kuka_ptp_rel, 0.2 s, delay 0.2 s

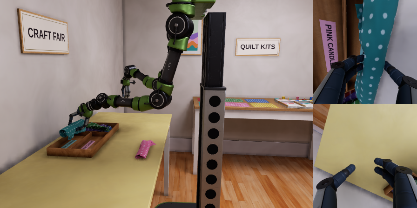R joints 39 18 94 -8 -70 -163, 517 -585 1001, 9 0 -100, -57 82 -5, 44, tips 0 -31 145, 12 30 147, -12 29 147. L joints -16 9 81 -31 -27 -147, 675 95 911, 48 1 -88, 88 -5 47, 39, tips 0 48 145, 12 -8 146, -12 -8 147. Torso joints 728. Base. Camera 110 1533 1326, 7 -98 -18, -100 -7 1

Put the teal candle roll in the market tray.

R: GRIP(44.7)
L: PTP_REL {A1 0.25, A2 0.62, A3 -2.02, A4 -5.50, A5 1.93, A6 5.32}
L: GRIP(24.6)
